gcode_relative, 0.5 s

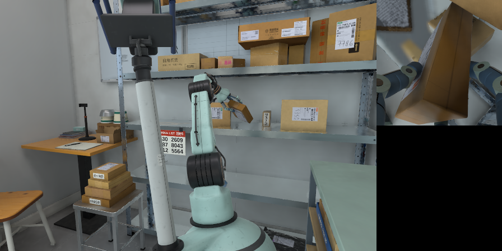R 387 -566 1069, -24 -75 -62, -14 -60 79, 55, tips 0 -31 151, 31 21 150, -31 21 150. Base. Camera -628 494 1169, 81 -56 -15, -57 -82 -2

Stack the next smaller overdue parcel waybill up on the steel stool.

G91 G1 X13.2 Y58.3 Z-3.1 A1.9 B18.0 C2.5 S40.1
